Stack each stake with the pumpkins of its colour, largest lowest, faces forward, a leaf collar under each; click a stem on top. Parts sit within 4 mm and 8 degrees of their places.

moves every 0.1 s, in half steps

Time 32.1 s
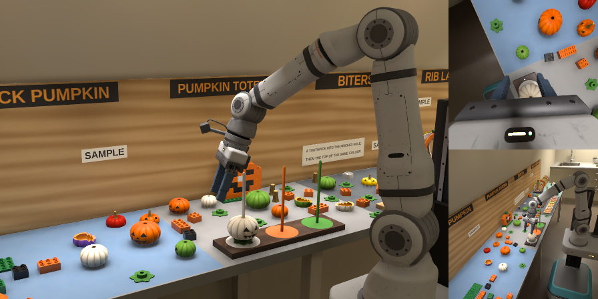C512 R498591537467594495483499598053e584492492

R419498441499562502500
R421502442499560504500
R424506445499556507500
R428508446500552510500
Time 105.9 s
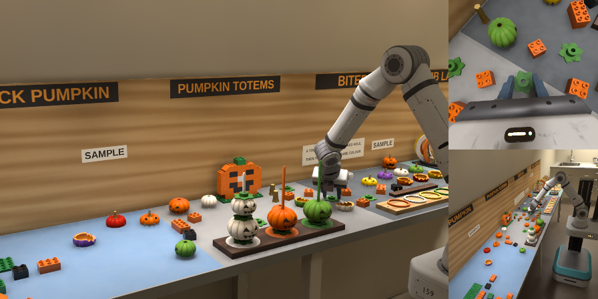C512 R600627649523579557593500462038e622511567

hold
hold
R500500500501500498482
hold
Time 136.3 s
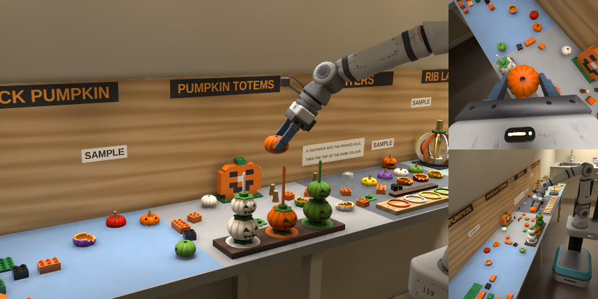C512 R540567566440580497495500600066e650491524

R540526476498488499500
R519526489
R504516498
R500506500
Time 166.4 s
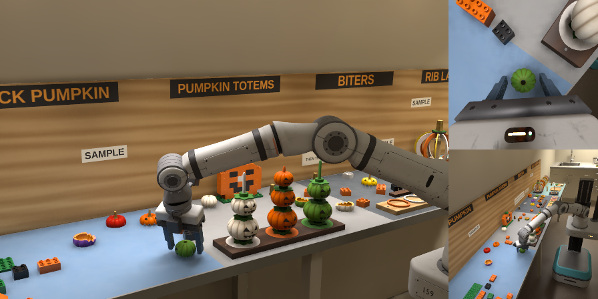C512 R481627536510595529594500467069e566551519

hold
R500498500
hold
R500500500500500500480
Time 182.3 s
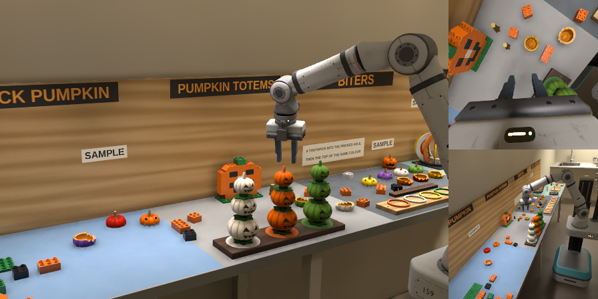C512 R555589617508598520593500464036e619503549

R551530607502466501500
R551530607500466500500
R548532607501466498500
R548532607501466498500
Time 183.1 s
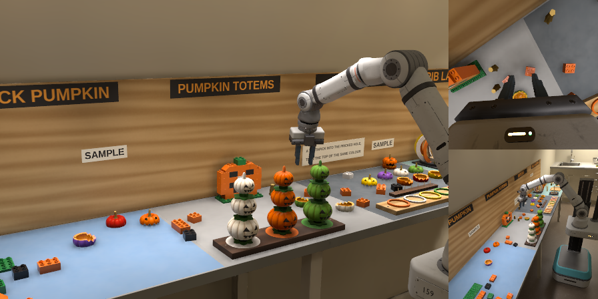C512 R575601659498598521600500509036e623514573

R549532605500466500500
R551534607501466498500
R549534605501466498500
R549532603500466500500
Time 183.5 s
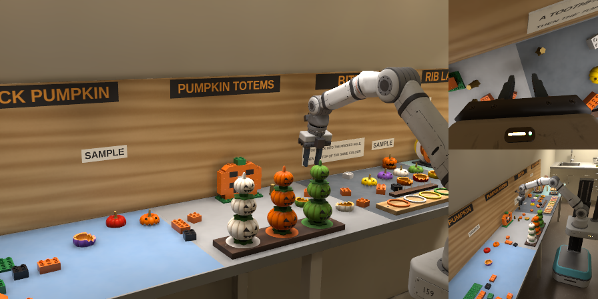C512 R587609684493598519593500536036e626525588

R542530592502470501500
R536528577502476501500
R525520553503482500500
R515514532501490498500
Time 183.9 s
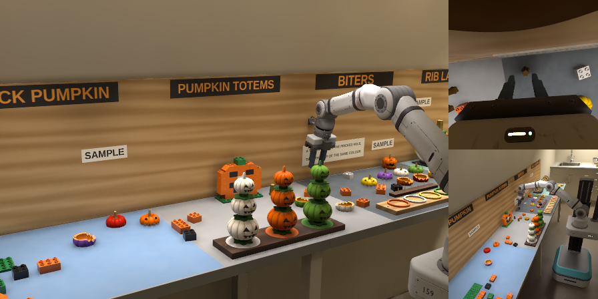C512 R594614698490598518586500551036e629540601

R506506515
R502502504500498500500
hold
hold
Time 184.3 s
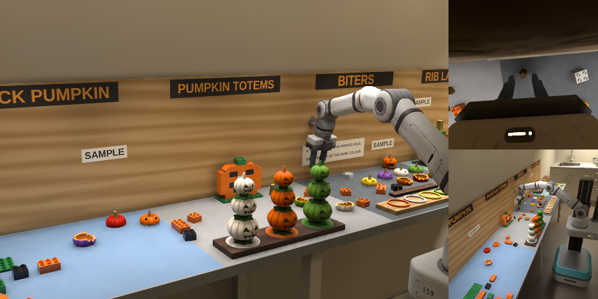C512 R594615699489598518585500552036e629542602

R498514499
R498530499
R498542499500502500500
R499544502
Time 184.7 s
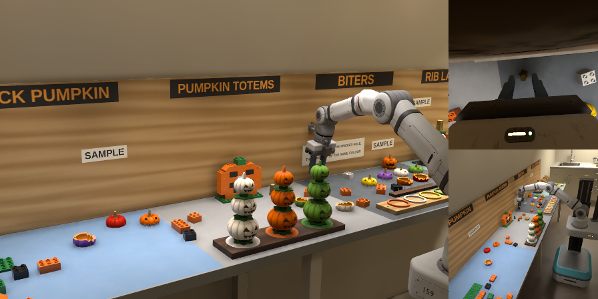C512 R594620699490598518586500552036e629543603

R500538500
R500528500
hold
hold
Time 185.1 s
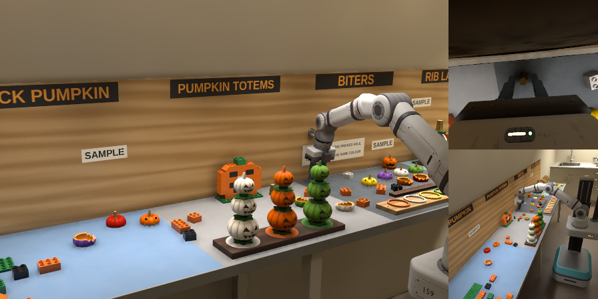C512 R594626699490598518586500551036e629545604

hold
hold
R500500500
R500500500500500500480
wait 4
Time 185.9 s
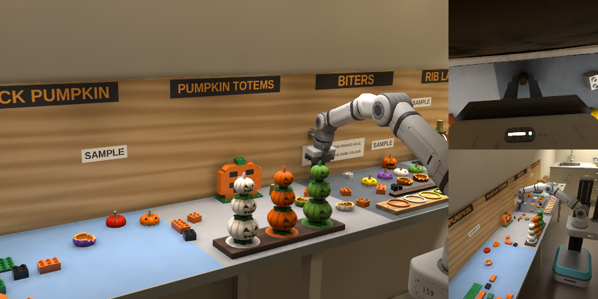C512 R594626699490598518586500551020e629545604

hold
hold
hold
R498478496500500500490
R497454488
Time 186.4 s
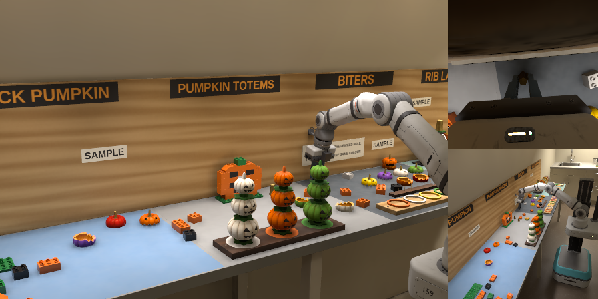C512 R594623699490598518586500551020e629544603

R495428465
R489414443
R485410422
R484418411
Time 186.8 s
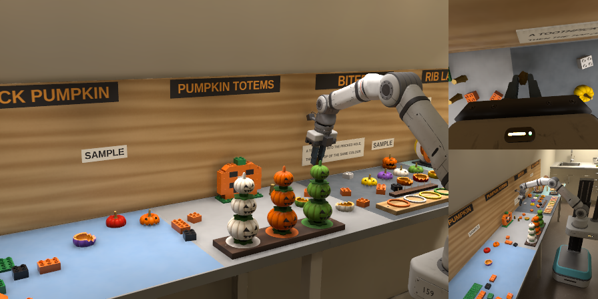C512 R591606686489598518586500551019e630529593

R483428405
R482434401
R481438398
R481442395
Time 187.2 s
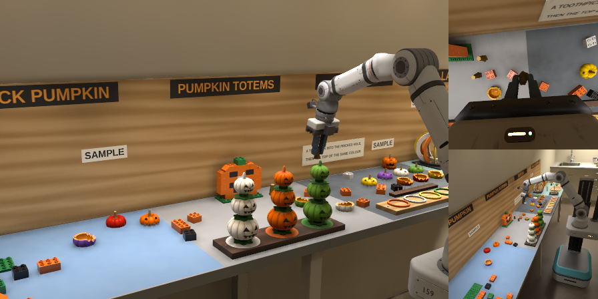C512 R588592666490598518586500551019e632512576

R482446394
R481448393
R481450393
R479454391
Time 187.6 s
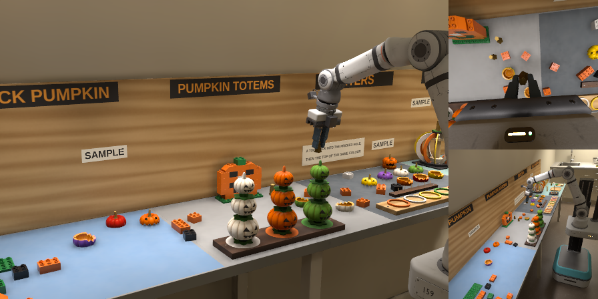C512 R584582643490598519586499551019e635501557

R480456390
R480456390
R480456390
R482460388
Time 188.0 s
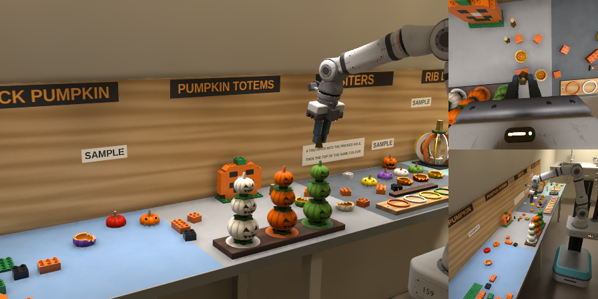C512 R580573620490598519586499551019e641495540

R480462387
R480464387
R478470386
R480478387
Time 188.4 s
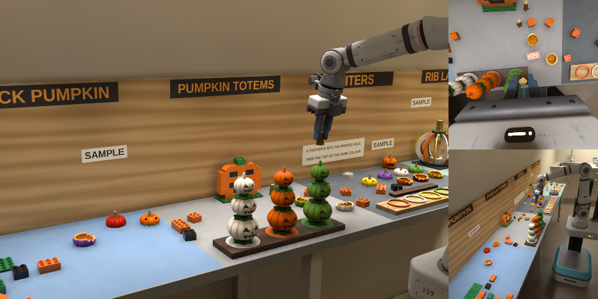C512 R576566596490598519586499551019e650492527

R483498399
R487518420
R492530453
R496528479
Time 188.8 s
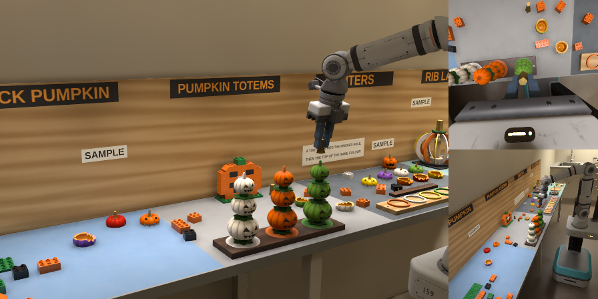C512 R573570582490598518586499551019e655491521

R499516494
hold
hold
R500510500
R500518500
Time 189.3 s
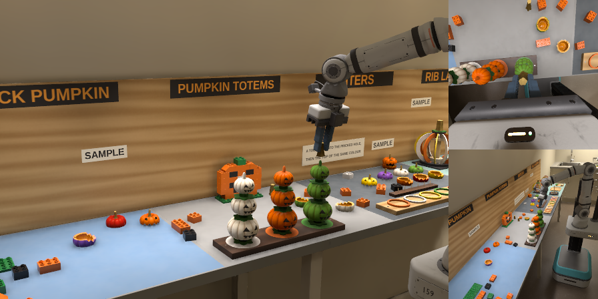C512 R573572581489598518586500551019e655491521

R500520500
R499516502
R499516502
R500516500
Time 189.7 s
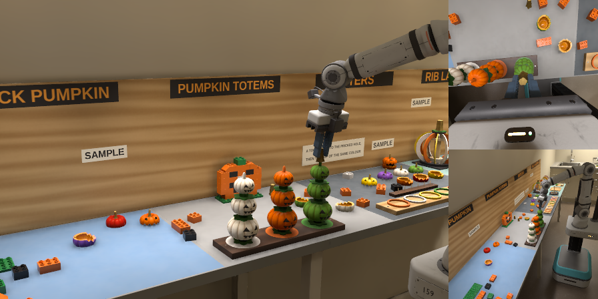C512 R573575582490598518586500551019e654491522

R500514500
R500512500
hold
R500502500
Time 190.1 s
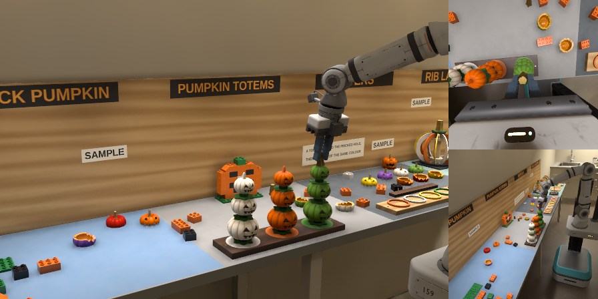C512 R573578581489598518586500551019e653491522

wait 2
R500508500
R499516502
R499520502
R498524503
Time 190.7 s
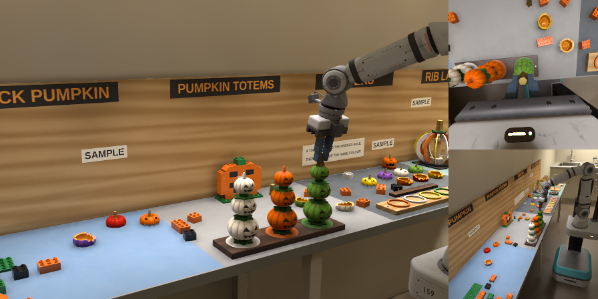C512 R573578581489598518586500551019e653491522

R498528503
R498532503
hold
hold
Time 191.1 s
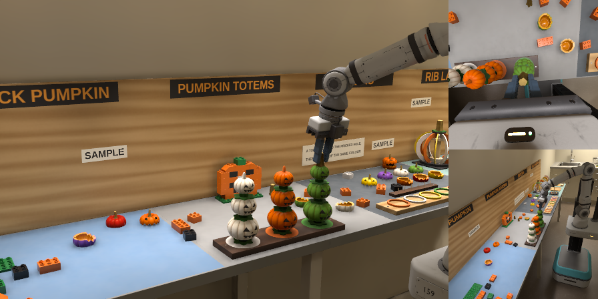C512 R573580582489598519586500551021e653491523

R498522503498500499490
R499518502498500499490
R499518502498500499490
hold
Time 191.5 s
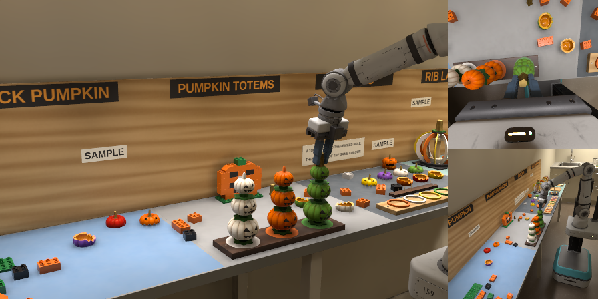C512 R573580582489598518586500552021e652491523

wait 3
R499512502
R500506500
R500502500
R500498500
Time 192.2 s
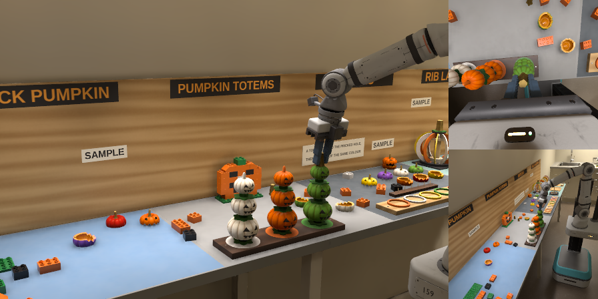C512 R573580582489598518586500552021e652491523

hold
hold
R501498498500500500512
hold
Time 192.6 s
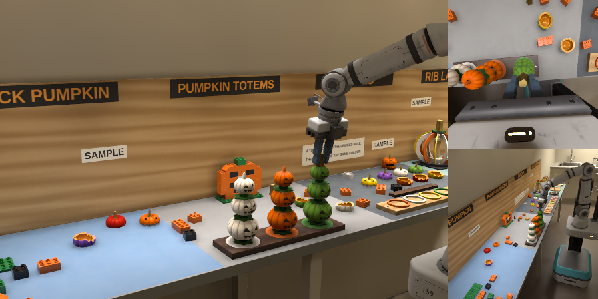C512 R573580582489598518586500552029e652491523

R500498500
hold
R500500500
hold
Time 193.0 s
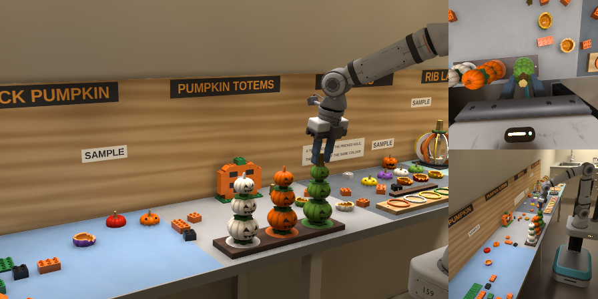C512 R573580582489598518586500552033e652491523

hold
hold
R500478500
R496458505498500499500
R482448529494496495500
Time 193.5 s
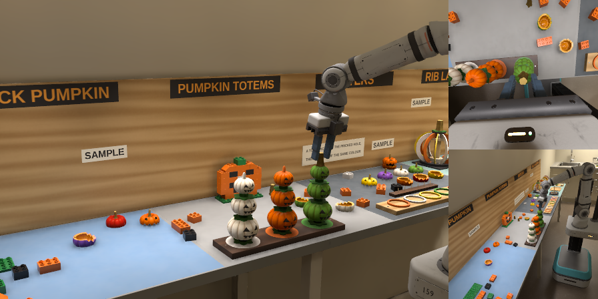C512 R573575582490598518586500552033e653491522

R466456559489494494503
R456484588489492494500
R456514600492490494500
R458542604492488494500
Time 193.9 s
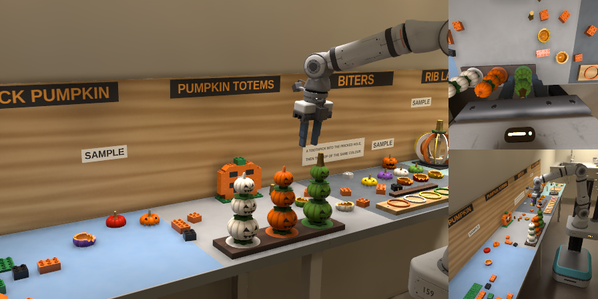C512 R567570595493599511583500556036e639494534

R459556600494490495500
R464564597495490496500
R465570592497490498500
R467578589497490498500
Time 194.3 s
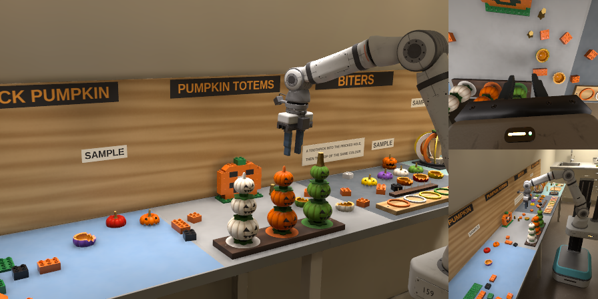C512 R558582616496600505578500562036e624503552

R470580586495492496500
R472584583495494496500
R475588577498494496500
R480586561500494497500
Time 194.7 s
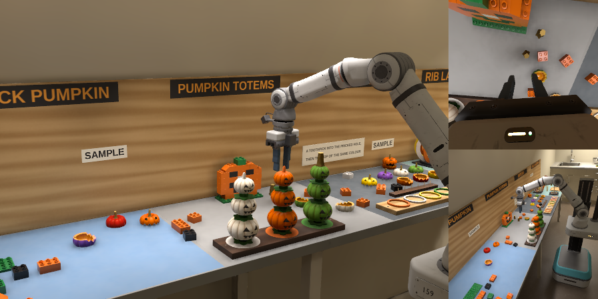C512 R552602636499600501574500567036e612517569

R484576543498496499500
R491556524
R497536510
R499516502
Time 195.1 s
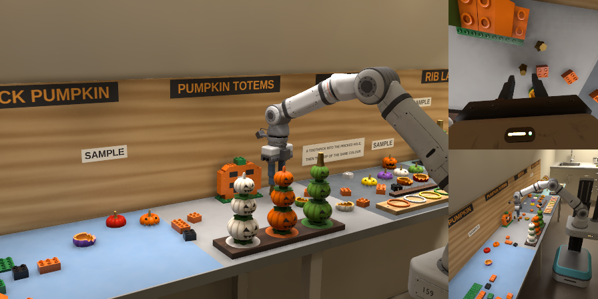C512 R550614642500600500573500568036e607525576

hold
hold
hold
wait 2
R501514498
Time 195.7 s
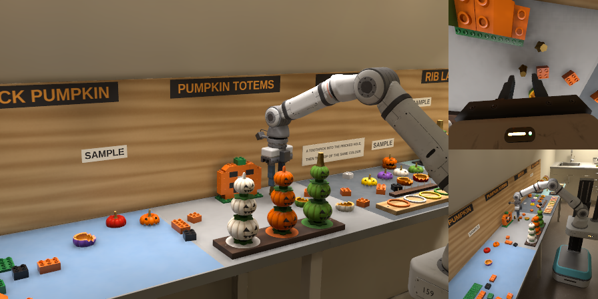C512 R549615642500600500573500568036e607525576

R501530498
R500542500
R498544499
R500538500
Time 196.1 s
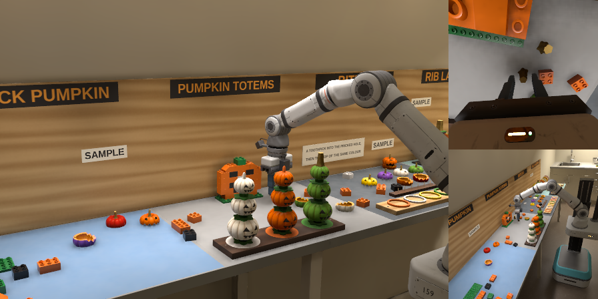C512 R549622642500600500573500568036e606527577

R500526500
R500514500
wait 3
R500498500500500500480
hold
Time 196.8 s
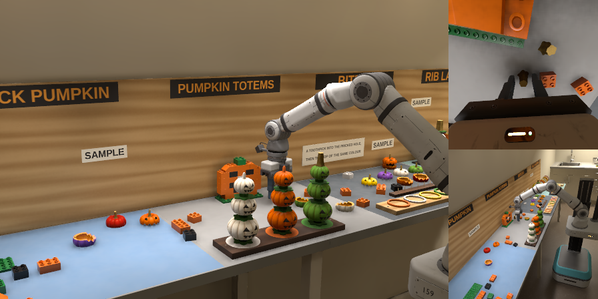C512 R549626642500600500573500568036e605529578

hold
hold
hold
hold
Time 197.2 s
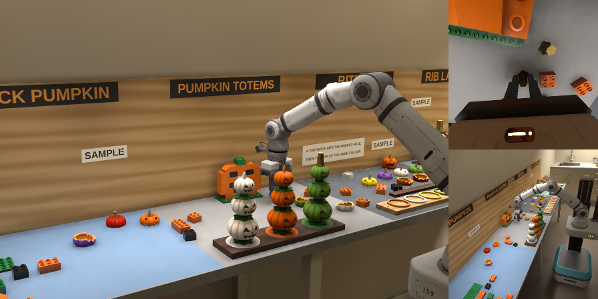C512 R549626642500600500573500568020e605529578

hold
hold
R501480496500500500490
R500456487
R497428465500502500500
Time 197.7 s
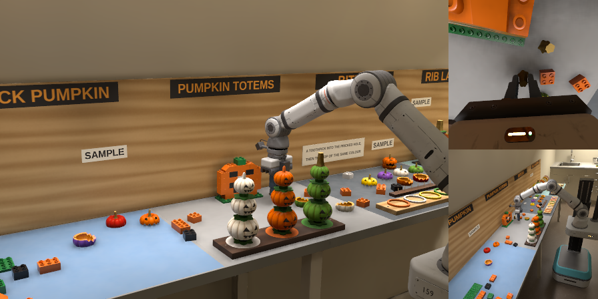C512 R549624641500600500573500568019e606527576

R498412442500504500500
R497408423500506500500
R498412416498508499500
R496420412498508499500
